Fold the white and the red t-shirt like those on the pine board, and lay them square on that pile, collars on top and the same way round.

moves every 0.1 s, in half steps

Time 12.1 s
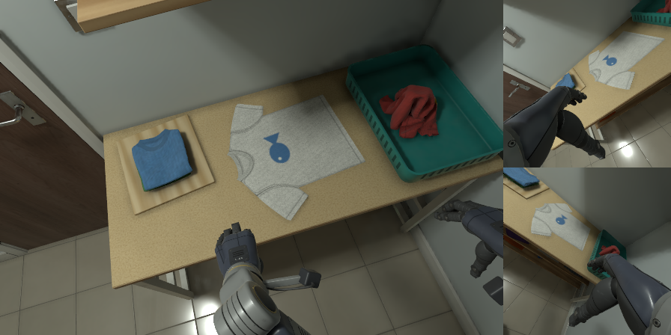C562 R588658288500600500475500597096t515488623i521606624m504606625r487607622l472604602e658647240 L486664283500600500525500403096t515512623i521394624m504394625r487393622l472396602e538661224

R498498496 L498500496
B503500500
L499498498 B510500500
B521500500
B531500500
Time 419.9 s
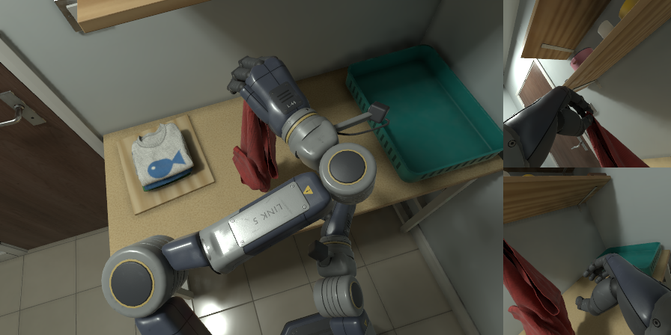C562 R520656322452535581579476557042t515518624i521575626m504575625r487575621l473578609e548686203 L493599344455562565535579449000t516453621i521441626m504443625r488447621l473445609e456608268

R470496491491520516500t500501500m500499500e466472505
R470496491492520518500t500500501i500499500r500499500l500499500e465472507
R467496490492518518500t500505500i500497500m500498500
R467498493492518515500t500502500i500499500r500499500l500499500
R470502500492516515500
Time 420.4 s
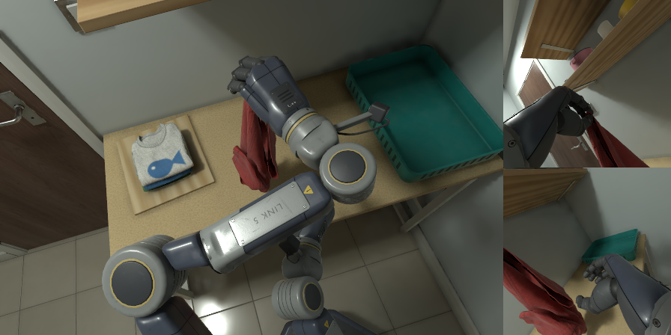C562 R511655320462534586591494542037t515521625i521572626m504573625r487574621l473577609e539678205 L494599344455562565535579449000t516453621i521441626m504443625r488447621l473445609e456608268

R472504504493514513500
R480502504494510510500
R488500502497506506500e487494518
R494500501
hold
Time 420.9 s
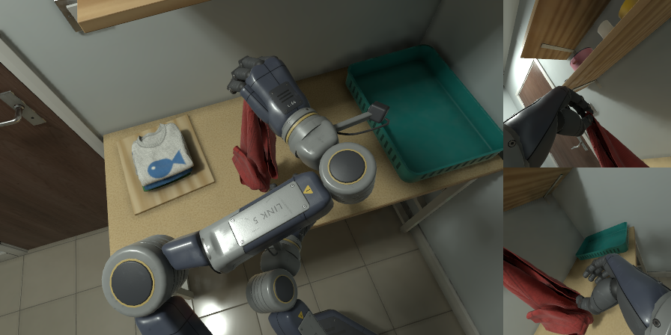C562 R506656321467535588594503534038t515520624i521573626m504573625r487574621l473576609e534675209 L493599344455562565535579449000t516453621i521441626m504443625r488447621l473445609e456608268

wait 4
R504500498
hold
R504500498
hold
hold
R501500502
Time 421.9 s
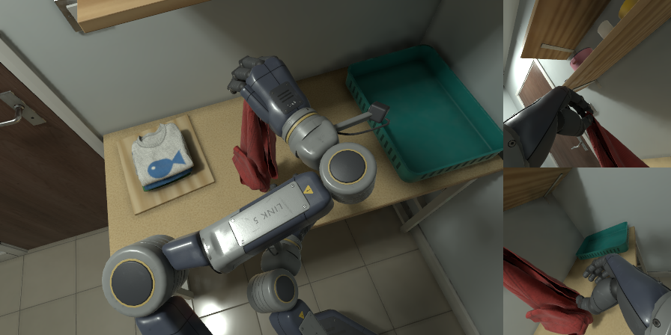C562 R506656321467535588594503534038t515520624i521573626m504573625r488574621l473576609e534675209 L494599344455562565535579449000t516453621i521441626m504443625r488447621l473445609e456608268

R496500505
R491502509
R489504513
R488506516
R489506517
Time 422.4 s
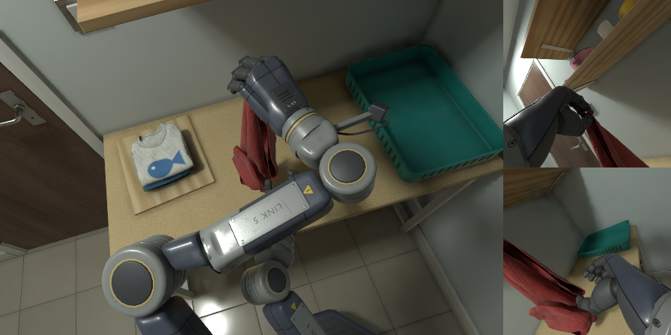C562 R503657325467535588594503534038t515520624i521573626m504573625r488574621l473576609e533674212 L493599344455562565535579449000t516453621i521440626m504443625r488447621l473445609e456608268

R490508519
R494508522
R496508523
R496508523
R497506520
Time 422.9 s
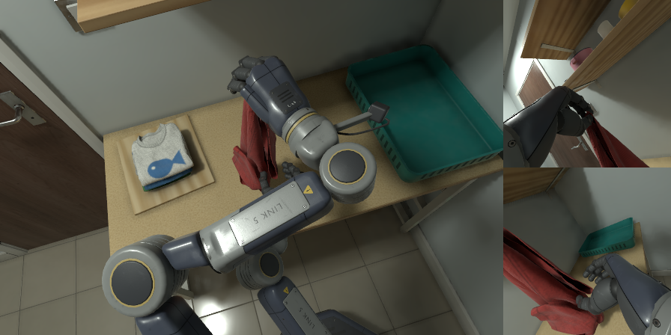C562 R501660331467535588594503534038t515520624i521573626m504573625r488574621l473576609e531673217 L493599344455562565535579449000t516453621i521440626m504443625r488447621l473445609e456608268

R498506517
R500504512
R499502507
hold
R502500499
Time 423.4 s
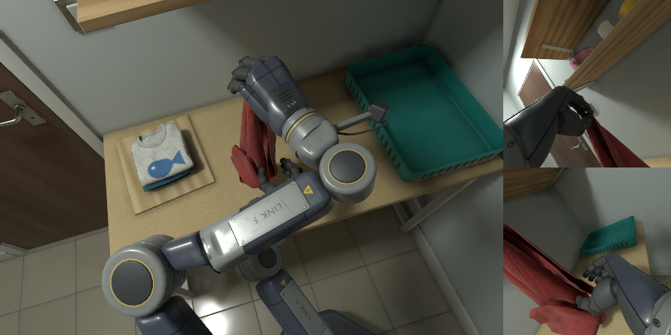C562 R500661334467535588594503534038t515520624i521573626m504573625r487574621l473576609e530673219 L493599344455562565535579449000t516453621i521440626m504443625r488447621l473445609e456608268

Rt500503500i500497500m500498500r500497500l500497500
Rt500505499i500496499r500493500l500493500
Rt500502500i500498500r500498500l500498500
Rt500505499i500497499m500498499r500494500l500494500
Rt500501500i500498500m500497500r500499500l500499500
Rt500504500m500498500r500496500l500496500
